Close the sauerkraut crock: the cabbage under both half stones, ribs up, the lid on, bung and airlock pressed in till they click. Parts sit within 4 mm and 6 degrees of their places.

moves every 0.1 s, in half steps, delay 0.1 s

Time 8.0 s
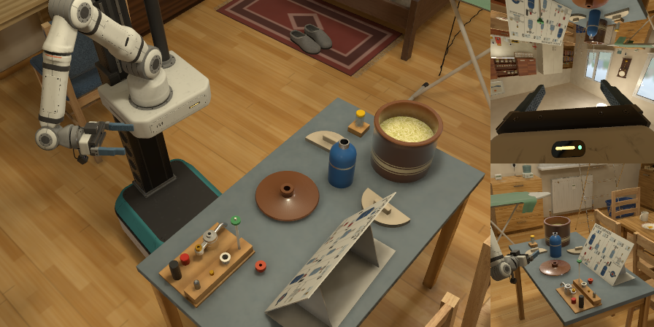C548 R398774526600507497502517598110e366697579

hold
B502500500
B509500500
B518500500
B526500500
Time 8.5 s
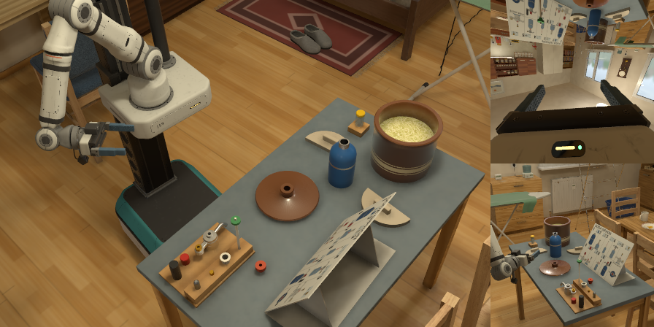C548 R399774525600507497502517598110e367698578

B534500500
B542500499
B548500499
B552500499
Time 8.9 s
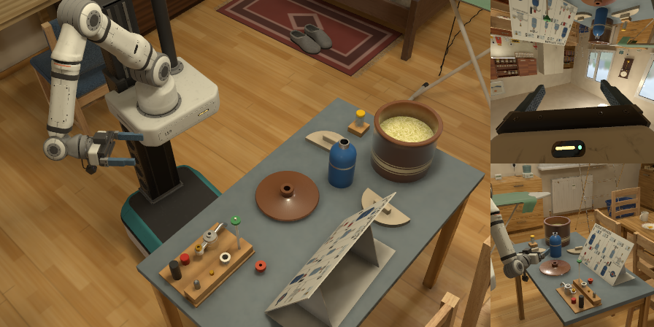C548 R409774513600507497502517598110e375697568

B555500499
B557500499
B556500499
B554500498
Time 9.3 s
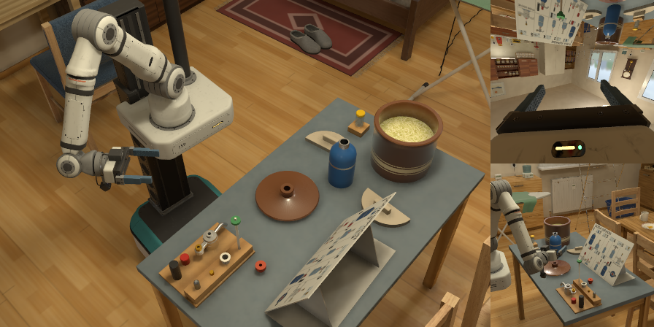C548 R423774496600507497502517598110e389697551

B550500498
B544500498
B537500498
B530500498
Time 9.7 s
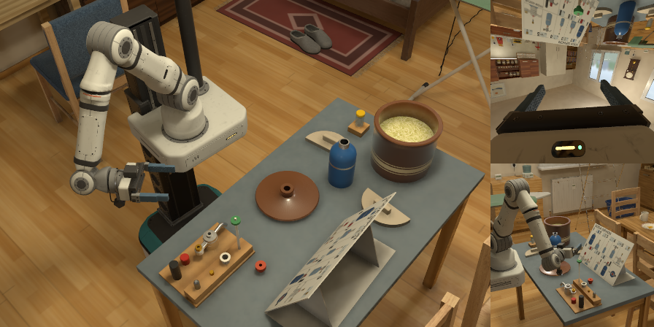C548 R435774481600507497502517598110e402697536

B521500498
B511500498
hold
hold
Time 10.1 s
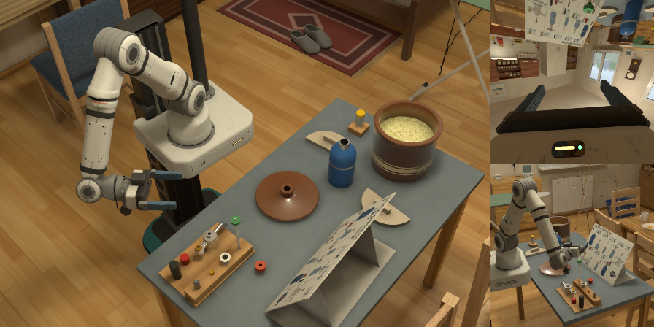C548 R440774476600507497502517598110e407698529

hold
R504500501500500500460 B500500500
R514504506500500500460
R533510513499498503460
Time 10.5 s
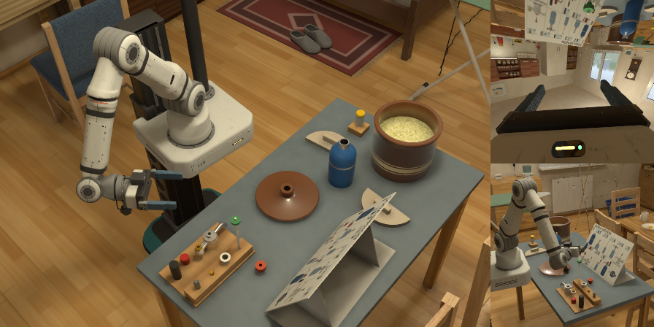C548 R440774476600507497502517598110e408697529

R567520527490494507500
R595528542479488515500
R610536558466480525500
R611540566456472534500
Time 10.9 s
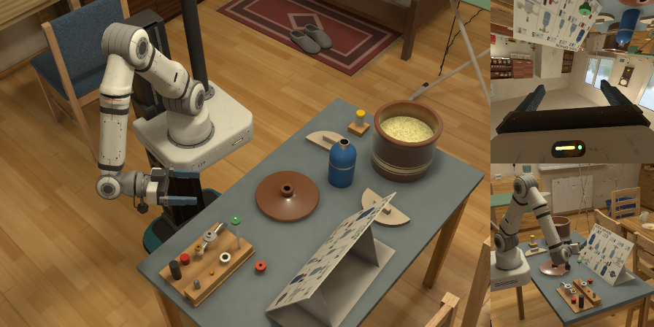C548 R455779482599513501495526596106e413695530

R604544572448464543460
R598548574445460546460
R588548575446458548463
R580548576450458549500
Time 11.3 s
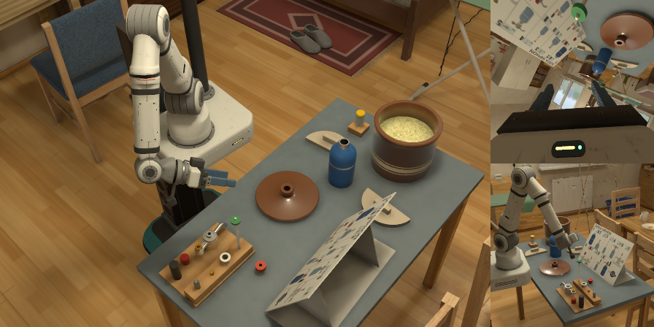C548 R475788497589543514462552577070e427688540

R571544572456460547500
R565540568461462543500
R557536562466464538500
R552534559469464535500
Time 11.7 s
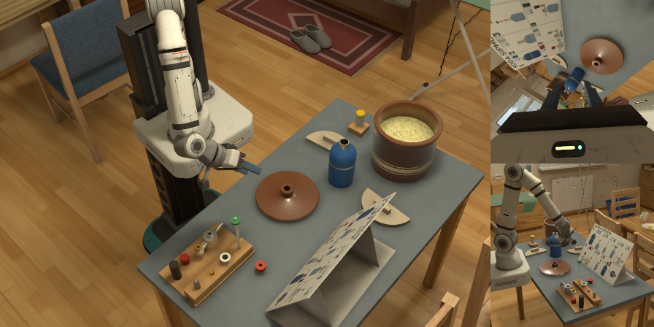C548 R490797511565573518428553545046e437683556

R547534557470464532500
R546532555472464530500
R544532553473462529500
R542530554473462527500
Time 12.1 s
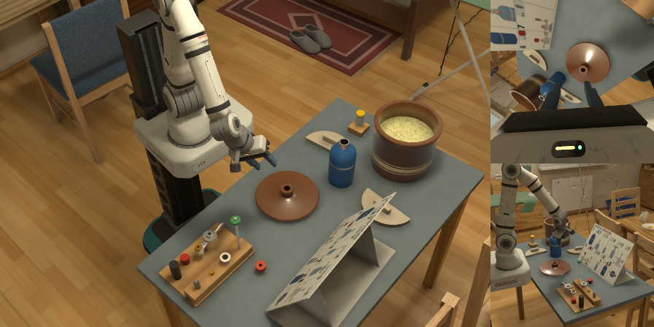C548 R499804522543589515410541515046e441682564

R542530554472462525500
R542530556472460523500
R542532556472456523500
R545532557471454522500
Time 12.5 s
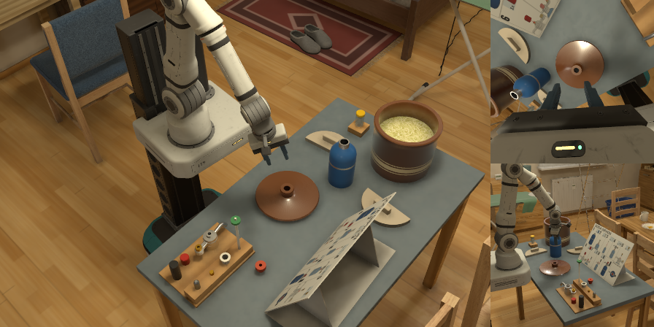C548 R507810533523597506404523482046e447682567

R546534561472452519500
R549534564472452517500
R551538570473454513500
R557540575473458508500
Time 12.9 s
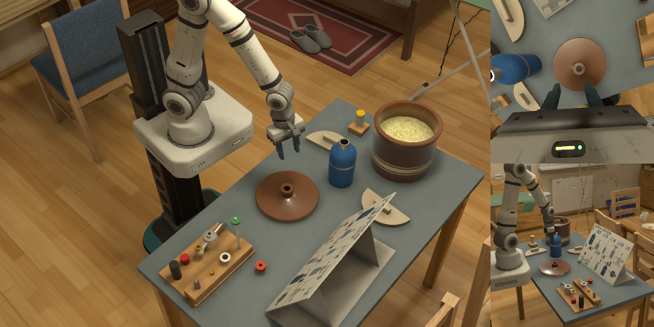C548 R517817545509599491414503449046e458684569

R561544584477468501500
R568548590482474495500
R568552598488480489500
R569554602493484485500
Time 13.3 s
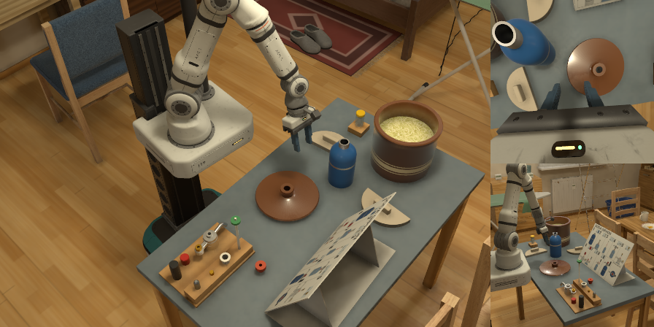C548 R530826562512597478428493431046e473689576

R568556605495486485500
R566556605496488487500
R564556606496490487500
R561556603496492487500
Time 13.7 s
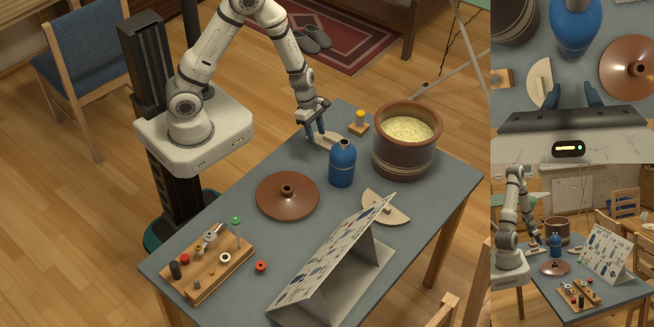C548 R543838583524594475434497425046e488697588

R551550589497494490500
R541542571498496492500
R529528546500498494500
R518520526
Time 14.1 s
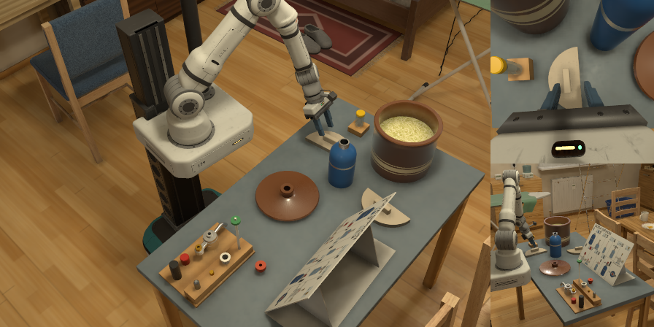C548 R553847600531591474437499422046e499708602

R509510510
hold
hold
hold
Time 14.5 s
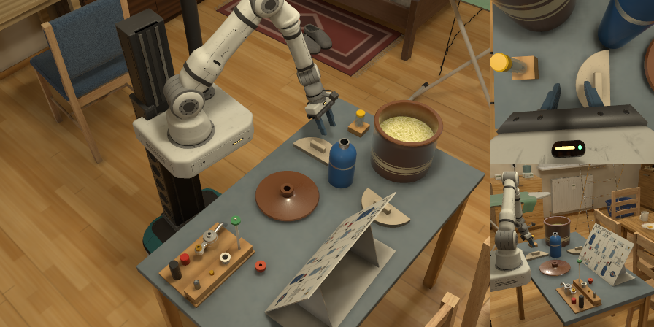C548 R555849602532591474437500422046e501711604

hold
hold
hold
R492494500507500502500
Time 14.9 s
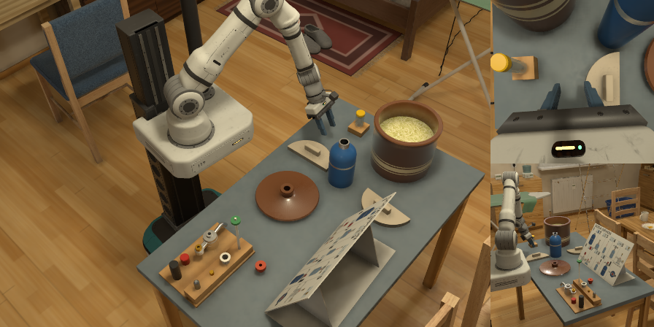C548 R555849602532591474437500422046e501711604

R484490501514500506500
R481488500524500509500
R484492501526498511500
R485494500528498508500
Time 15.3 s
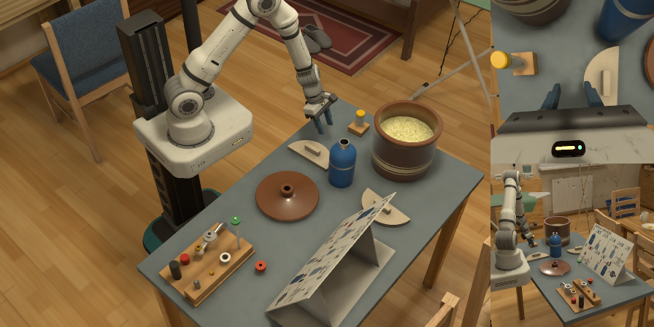C548 R552848602527595485437506423046e499708601

R486494502526498504500
R486494502524498503500
R490496501518500499500
R496496499511500496500
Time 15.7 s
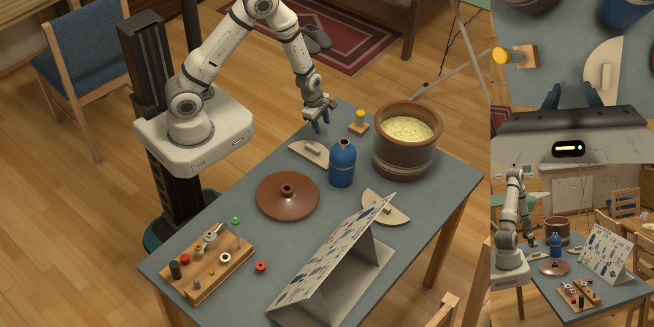C548 R549846603525597502438517424046e498705594

R495498497508500498500
R494498495
R490498495503502503500
R487498493503502503500
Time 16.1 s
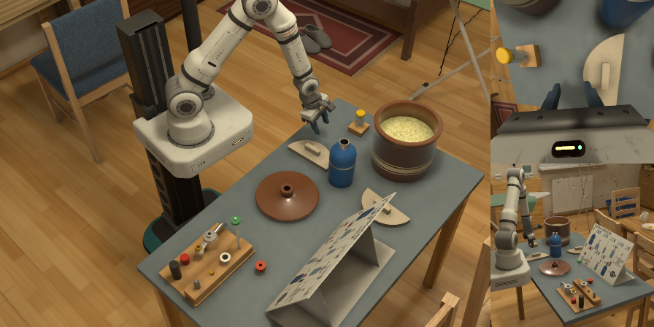C548 R548846602527596505438521425046e497704592

R487500491
R488502489502500499500
R491502490499500498500
R494502495498500494500
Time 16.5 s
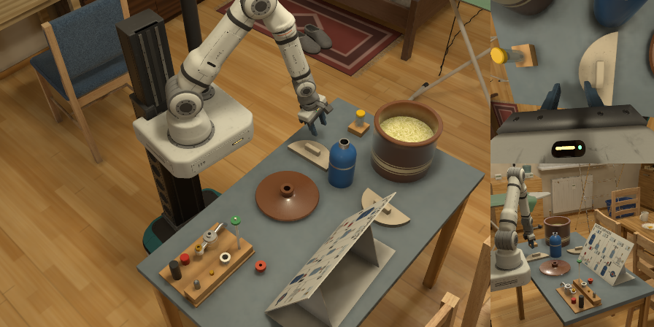C548 R545846600526596505436521426046e496703591

R494502495493500492500
R495504489485502492500
R493506483477504494500
R492510480470506497500
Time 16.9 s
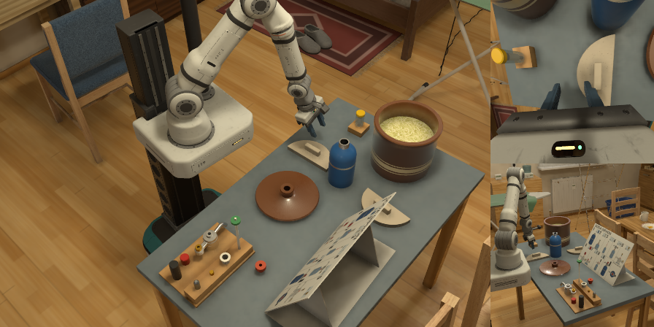C548 R545846599531595501437522425046e496703592

R487514477464506499500
R487518477465506502500
R493524477471506503500
R502532479480506502500
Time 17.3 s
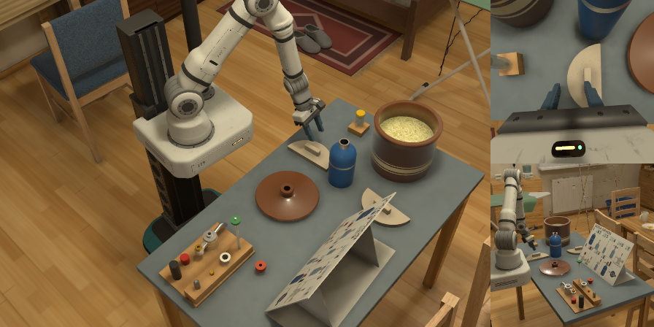C548 R543849595531593480435505424046e497706598

R511544480
R516548485496500501500
R512538486498500501500
R511538488
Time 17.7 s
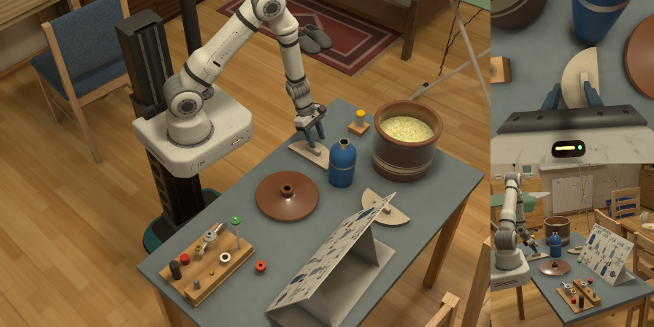C548 R544855592530591472433499425046e503712601

R511538488500500500500
R506502498500500500500
hold
R506502498
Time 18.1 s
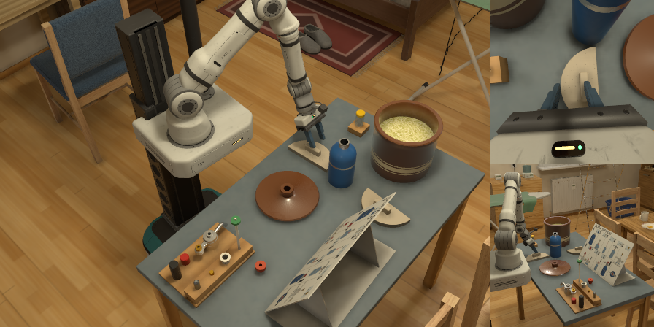C548 R544855592528591470433496426046e503713602

hold
hold
hold
R500500500
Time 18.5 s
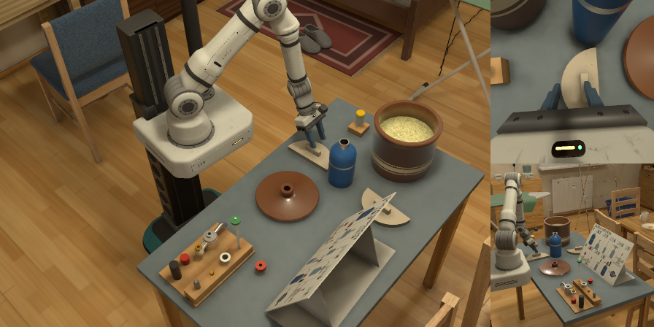C548 R545855592529591470433497426046e503713601

hold
R498496501
R490488501502500499500
R481478500504500499500
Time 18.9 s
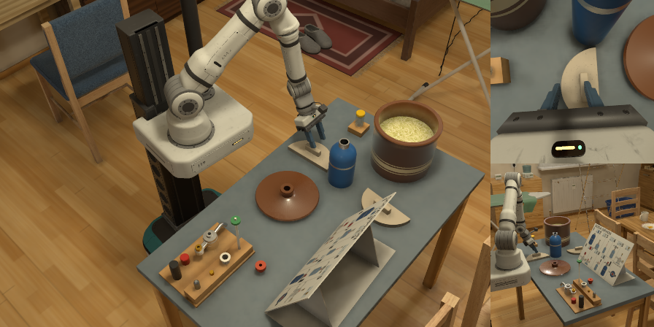C548 R544855592529591471433498426046e503712601

R469482493504500499500
R466498483504502499500
R481522481
R501538483
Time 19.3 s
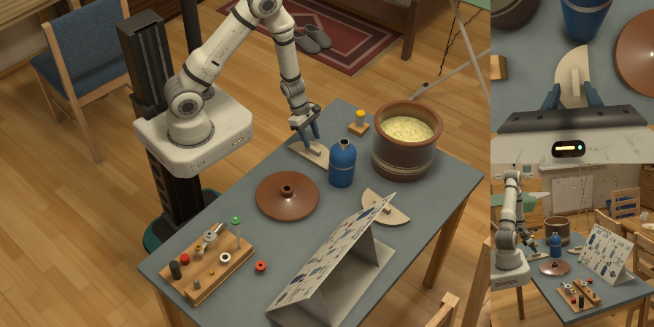C548 R538853590530591473432500426046e500709600

R509540487
R508530491502500499500
R505514494
hold
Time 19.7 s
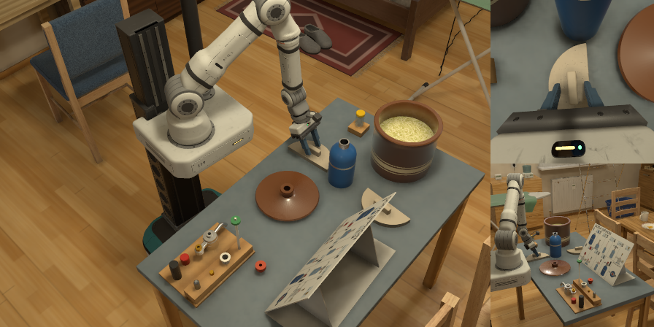C548 R540860587530592473432501426046e506714599

R500500500
hold
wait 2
R500500500500500500460
R500500500500500500460
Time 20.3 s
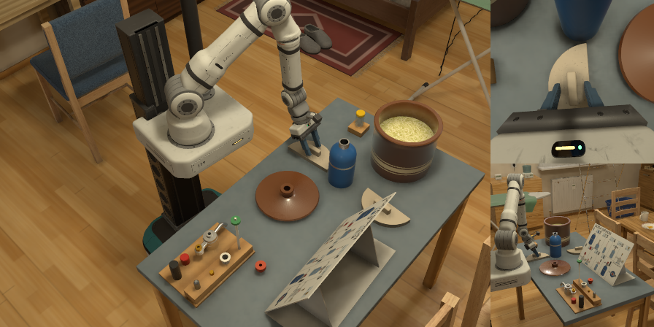C548 R540860587530592473432501426046e506715599

R500500500500500500460
R500500500500500500460
R500500500500500500467
hold
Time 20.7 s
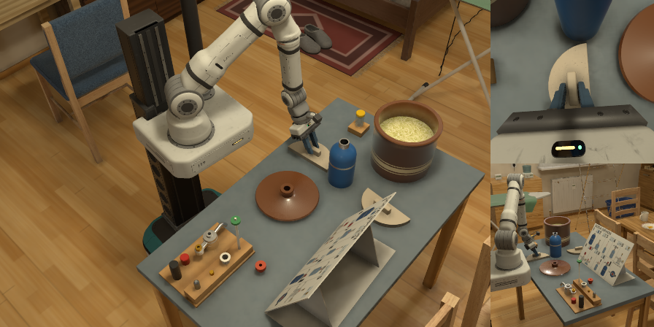C548 R540860587530592473432501426020e506715599

hold
hold
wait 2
R500486500
R501470502500498500500
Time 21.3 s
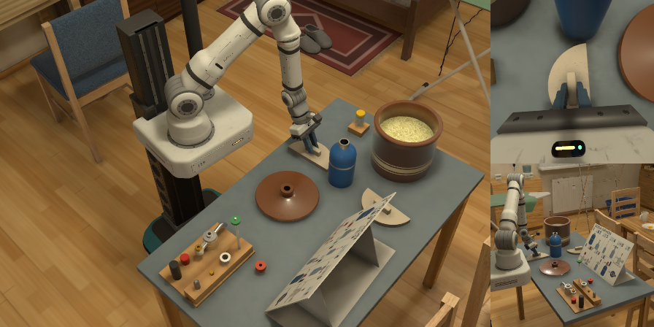C548 R540860587530592473432501426018e506715599

R500446515501494497500
R500422527501484497500
R510396539503464495500
R521380540501442491500
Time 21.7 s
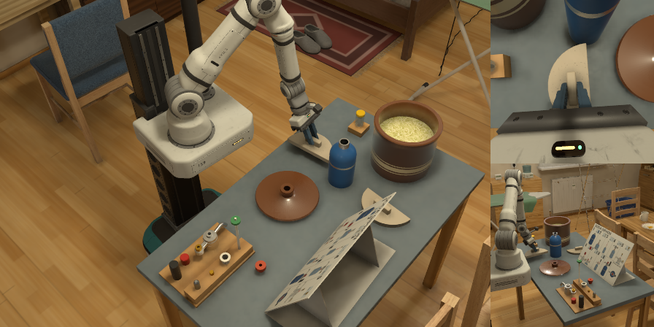C548 R540848591532592477438502421018e499707598

R533380532503428489500
R539390524505424490500
R546404513505426494500
R548412506501432496500
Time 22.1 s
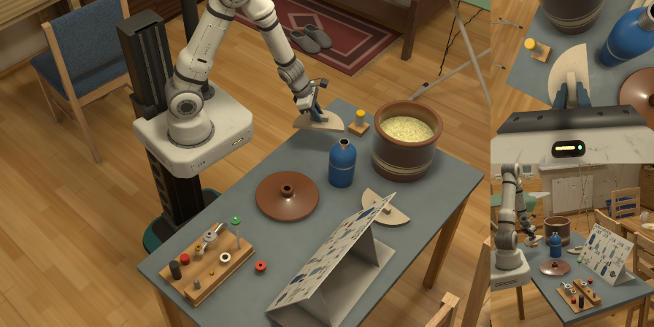C548 R546826597544590499483507402018e480693590

R546426500497446499500
R543438497496460501500
R540448494493470504500
R558442491492476502500
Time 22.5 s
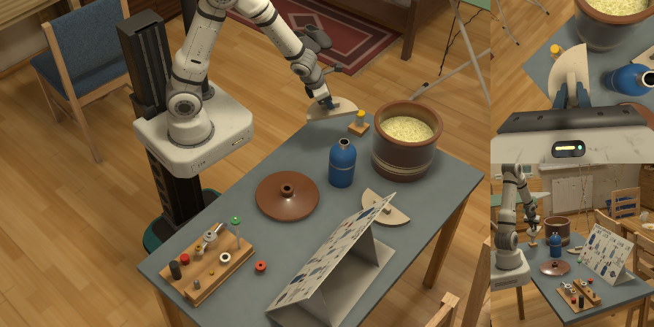C548 R555813597541590513518506402018e473688583

R583432483490484503500
R604430476492502502500
R613440473494524500500
R607456473497542499500
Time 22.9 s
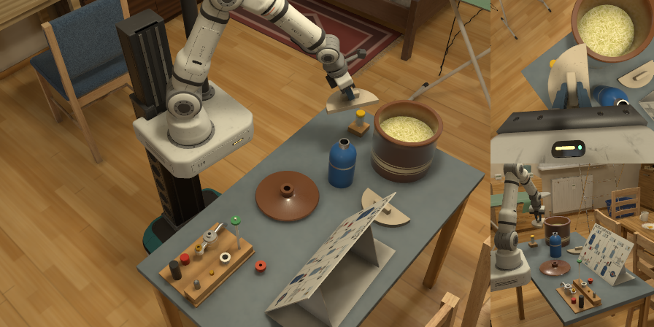C548 R572801593538592510524501403018e475690582

R597470476501552497500
R588482479501558497500
R584490480501562497500
R586496482502564499500
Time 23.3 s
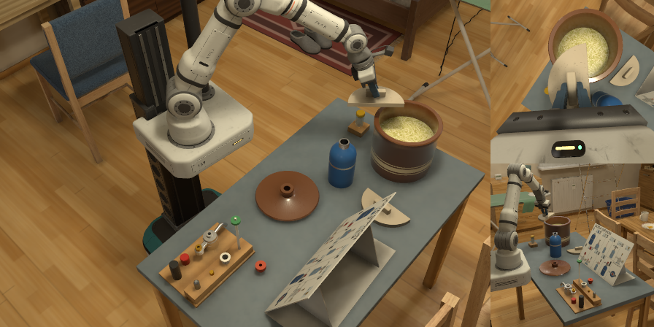C548 R592796588539592495487500401018e486696583

R591504482502566499500
R591514482499562498500
R588520487499554498500
R579524490499542498500
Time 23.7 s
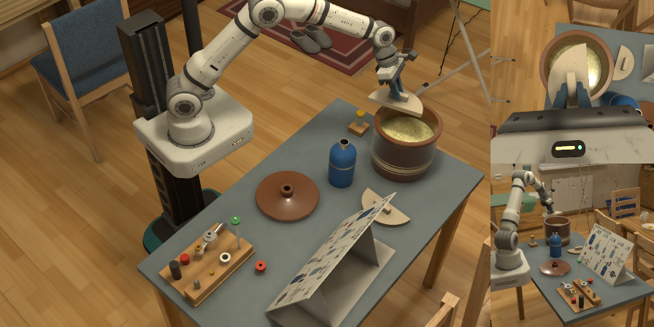C548 R610797584533592478446500416018e502708586

R571524493501528497500
R553524496501514497500
R535518500499506498500
R517510501
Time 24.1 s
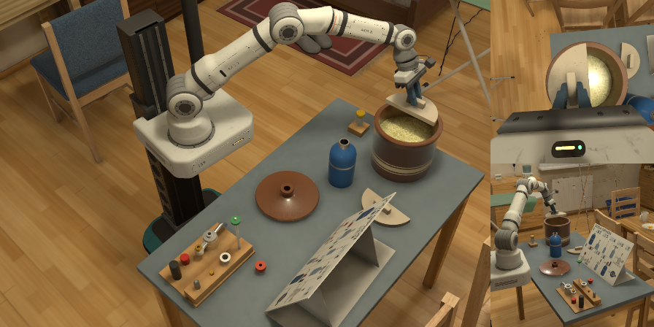C548 R623803582529592473432500427018e515724588

hold
hold
hold
hold
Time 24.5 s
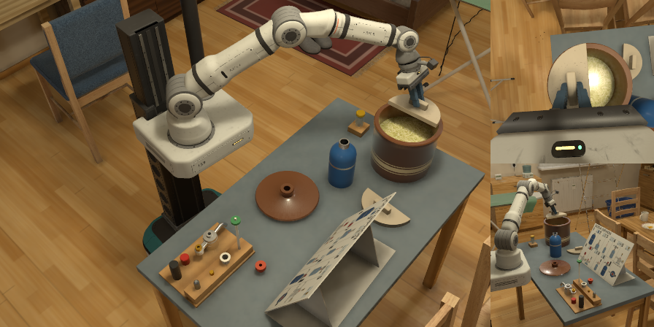C548 R624804582529592473432500427018e518727588

hold
R498496501
hold
hold
R498494501
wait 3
R494508500501500497500
R492524500
R491538499
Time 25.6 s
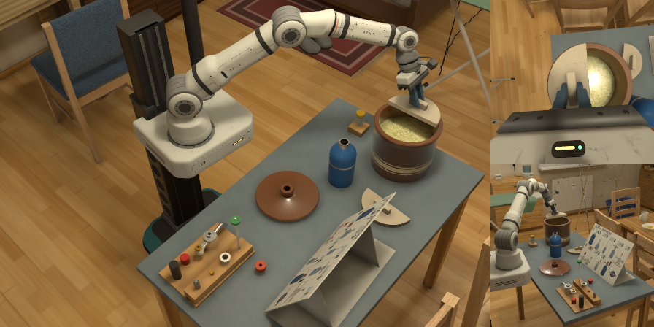C548 R624805582530592473432501427018e517727588

R496546499
R498550501
R498550501
R498548501
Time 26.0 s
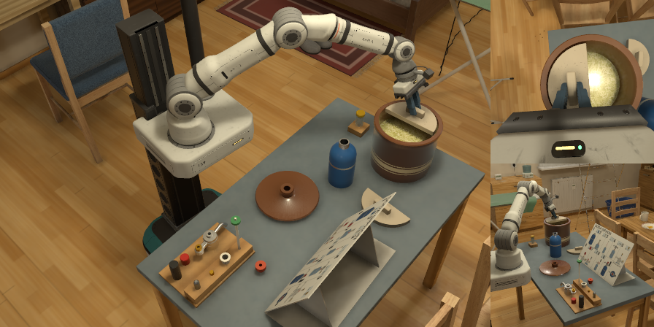C548 R623814582530592473432501427018e519729588

R498544501
R498534501
R498524501
R498512501
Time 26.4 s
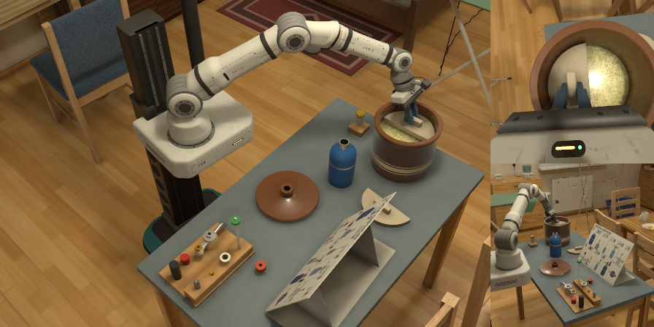C548 R623824582530592473432501427018e521733589

R498508501
hold
hold
hold
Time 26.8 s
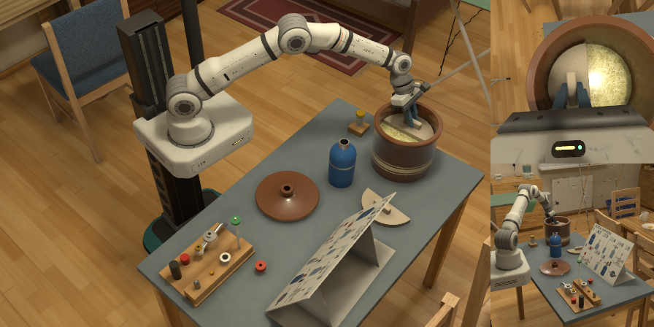C548 R623826582530591473432501427018e522734589

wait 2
R500502500502500499520
hold
R500500500
R498496501
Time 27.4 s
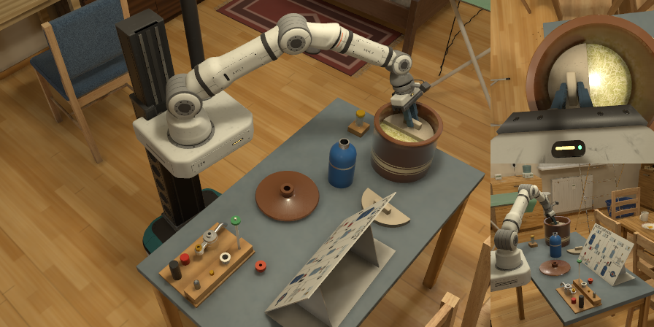C548 R623826582530591473432501427026e522734589

hold
R498496501
R499492503
R495482506
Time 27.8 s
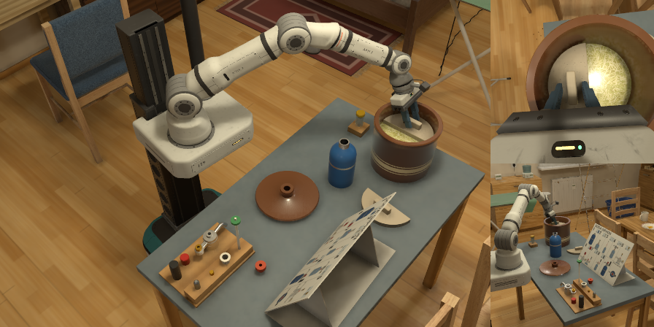C548 R623826582530591473432501427038e521733589

R488464510
R483450514
R480442517
R479444515
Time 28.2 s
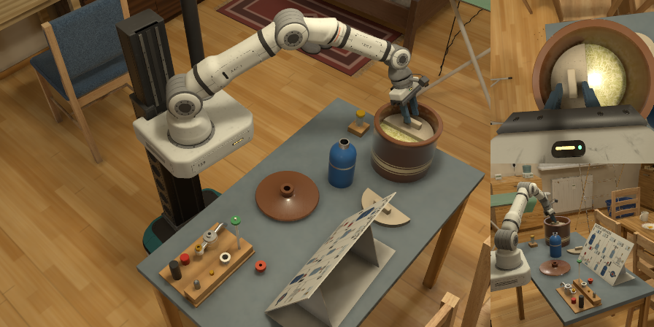C548 R621820584530591473432501427038e519729589

R480458498
R479474473501502502508
R468484439501506504500
R455484409502512508500
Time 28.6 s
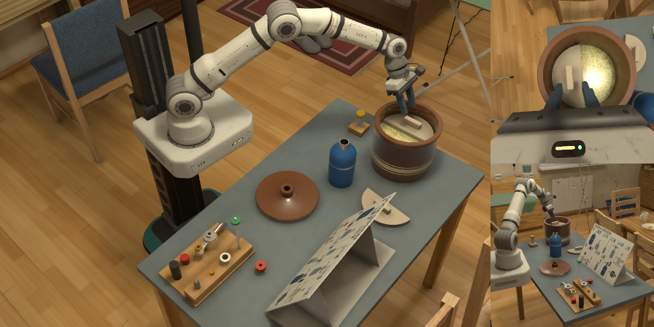C548 R617811584530591473432501427040e514722589

R442484388507520515500
R438488381511528522500
R439498378515530527500
R442504380518526526500
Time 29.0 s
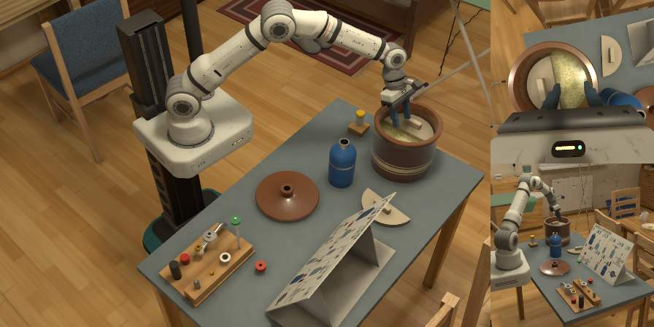C548 R606808563518595474423498436046e510716579

R446522385521518521500
R452544393522510516500
R466576412521500514500
R480602429522492510500
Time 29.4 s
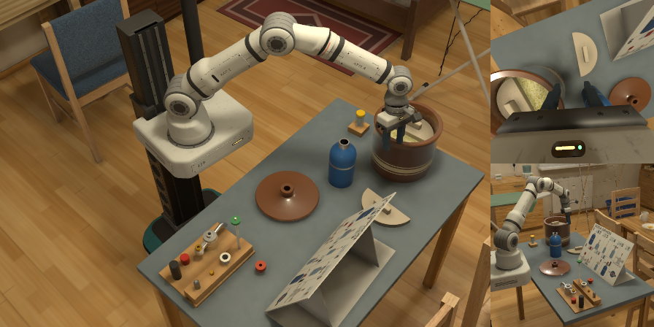C548 R596812541501599486416494447046e511719564

R490616440518484503500
R491616444512482498500
R491602450505484496500
R493584456501490496500
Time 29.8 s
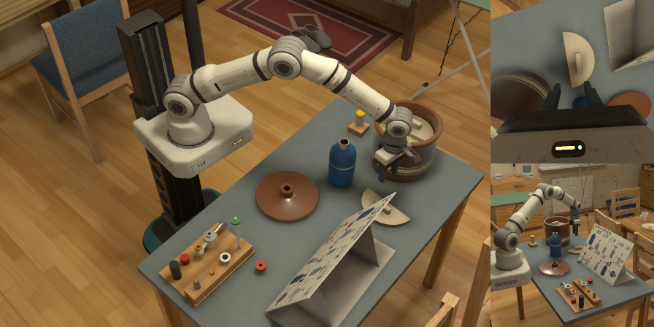C548 R592834527498600499421498439046e516731553

R495556470
R496534480499498498500
R498516492
hold
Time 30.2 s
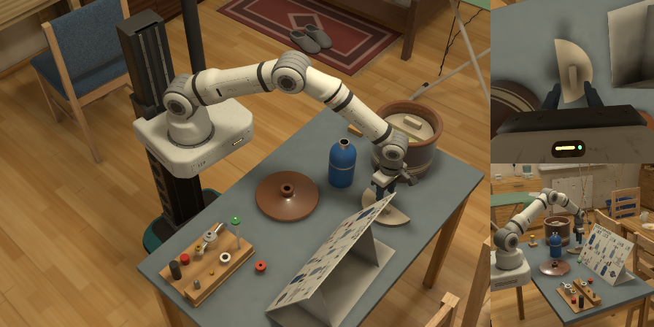C548 R591847521500600500424499435046e518738548

hold
hold
hold
R501516502
R499534503
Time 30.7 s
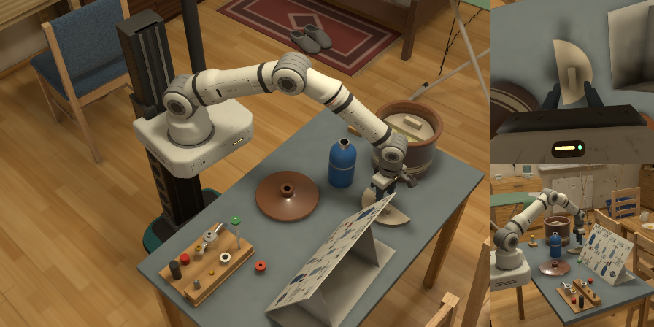C548 R591848520500600500424500435046e519738547

R497550503
R498552501502500499500
R498544501
R500532500
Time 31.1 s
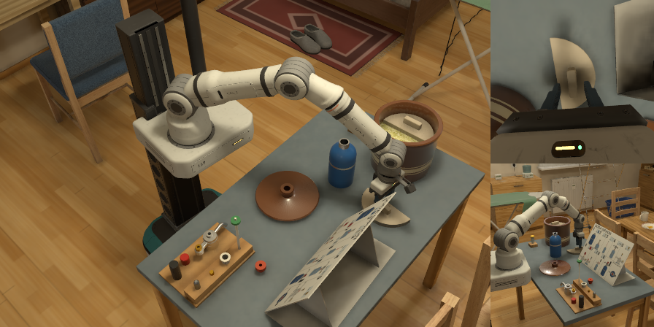C548 R591856521500600500424500435046e521743547

R500516500
hold
hold
hold
